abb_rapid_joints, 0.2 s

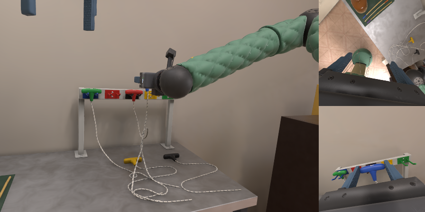R joints -19 119 14 135 17 -89 114, 686 -517 1132, 77 -63 -4, -64 -77 0, 69. L joints 123 18 -89 96 -57 97 -99, 631 -115 1249, 0 0 -100, 0 -100 0, 110. Torso joints 546. Camera 305 162 1172, 43 -89 -16, -89 -44 7
T_ROB_R: MoveAbsJ [-19.2,119.1,14.3,134.7,17.2,-88.6,113.9], vmax, fine, tool0;
T_ROB_R: g_MoveTo 68.9;
T_ROB_L: MoveAbsJ [123.3,17.7,-89.5,96.2,-57.5,96.5,-99.3], vmax, fine, tool0;
T_ROB_L: g_MoveTo 110.0;
Set_torso [545.7];

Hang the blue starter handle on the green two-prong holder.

T_ROB_R: MoveAbsJ [-10.0,114.3,7.1,134.8,13.5,-85.8,109.3], vmax, fine, tool0;
T_ROB_R: g_MoveTo 59.2;
T_ROB_L: MoveAbsJ [123.3,17.7,-89.5,96.2,-57.5,96.6,-99.4], vmax, fine, tool0;
